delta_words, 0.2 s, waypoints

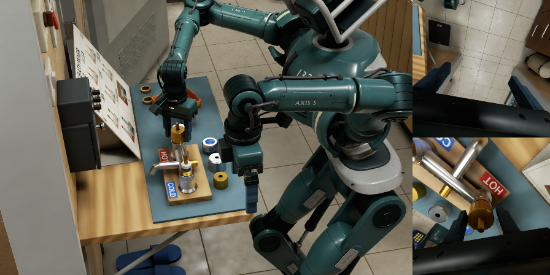R -126 1161 1597, 0 100 -1, -90 0 43, 53. L 39 867 1015, 0 100 0, 19 0 -98, 110. Base. Camera 1263, -2 59 81, 100 4 0

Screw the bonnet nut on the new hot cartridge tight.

R right 0 close 18 B500500500
